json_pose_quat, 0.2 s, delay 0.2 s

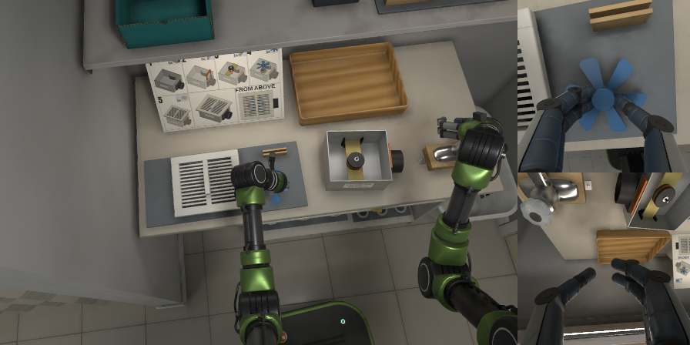R 599 -406 1123, 62 -1 -79, 0 100 0, 22, tips 0 -20 145, 12 19 146, -12 19 146. L 627 79 858, 26 0 -97, -30 -95 -8, 26, tips 0 23 146, 12 -21 147, -12 -20 147. Base. Camera 235 188 2099, 33 -6 -94, -23 -97 -1
{"right": {"position": [0.599, -0.406, 1.123], "rotation": [0.325, 0.002, 0.946, -0.003], "gripper": 0.022, "thumb": [0.000, -0.020, 0.145], "index": [0.012, 0.019, 0.146], "middle": [-0.012, 0.019, 0.146]}, "left": {"position": [0.627, 0.079, 0.858], "rotation": [0.022, -0.979, 0.159, -0.128], "gripper": 0.026, "thumb": [0.000, 0.023, 0.146], "index": [0.012, -0.021, 0.147], "middle": [-0.012, -0.020, 0.147]}, "base": [0.000, 0.000, 0.000]}

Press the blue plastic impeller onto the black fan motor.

{"right": {"middle": [-0.012, 0.018, 0.146]}, "left": {"position": [0.627, 0.079, 0.871], "gripper": 0.007, "thumb": [0.000, -0.011, 0.128], "index": [0.012, 0.007, 0.135], "middle": [-0.012, 0.006, 0.136]}}
